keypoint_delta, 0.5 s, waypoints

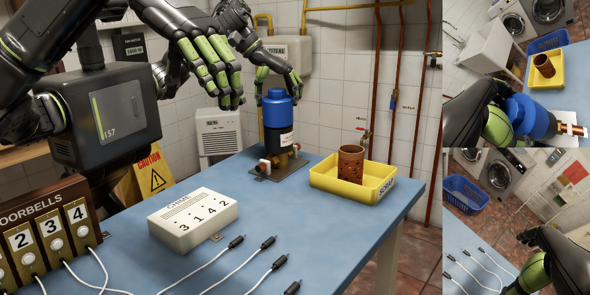R -38 108 465, 0 100 0, 80 0 -60, 96, tips 15 -12 123, 21 106 124, 4 106 125, -13 107 122, -28 104 102. L 121 239 872, 0 100 1, -98 0 18, 72, tips 16 -4 125, 21 -91 126, 4 -91 125, -13 -86 122, -27 -84 111. Base. Camera 430, -3 38 93, 100 9 0

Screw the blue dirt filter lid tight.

R500500501500499499500499499 L499499503563500555438501443t499468496i499518500m501512499r500503500l499497499 B500500500
